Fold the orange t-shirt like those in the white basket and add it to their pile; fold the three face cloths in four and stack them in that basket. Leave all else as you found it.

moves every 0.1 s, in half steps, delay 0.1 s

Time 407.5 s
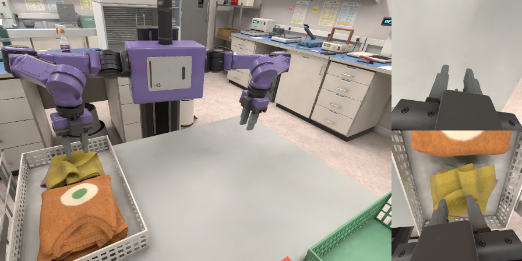C531 R415610386492600498424492436036e354557440 L553608435491600504450492586030e597562507

hold
hold
R500500500
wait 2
R509506498
R517512496500498500500
R527520492500498498500e515498481
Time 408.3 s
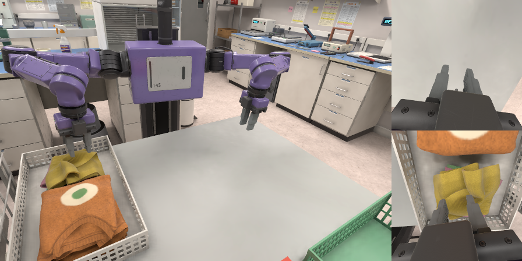C531 R417611387492600498424493436036e355556439 L553608435491600504450492586030e597562507

R530528489502496499500
R524534486
R516538486503496497500
R508540485
R500542485501496496500
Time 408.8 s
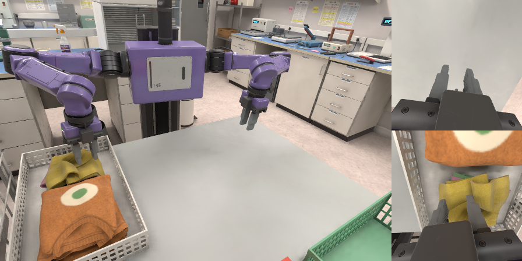C531 R422618385494600500425495434036e359556435 L553608435491600504450492586030e597562507

R497544487
R496546491500498498500
R497538495
R497530497
R498516500500500500497
